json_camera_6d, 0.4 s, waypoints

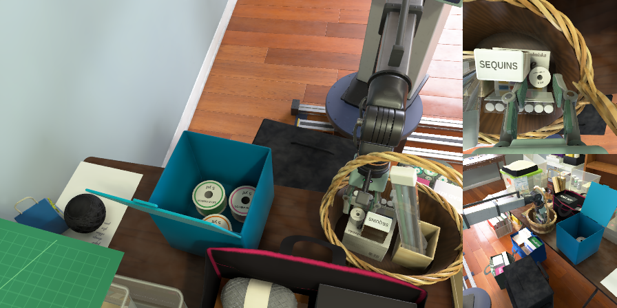R 287 123 896, 1 77 64, -93 -22 29, 40. Base. Camera 966, -12 -56 -82
{"arm": {"position": [0.287, 0.123, 0.896], "rotation": [-0.362, 0.597, -0.716, -0.932, -0.220, 0.288], "gripper": 0.040}, "base": [0.000, 0.000, 0.000]}

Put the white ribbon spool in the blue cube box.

{"arm": {"position": [0.287, 0.123, 0.897], "rotation": [-0.362, 0.598, -0.715, -0.932, -0.220, 0.288], "gripper": 0.028}, "base": [0.000, 0.000, 0.000]}
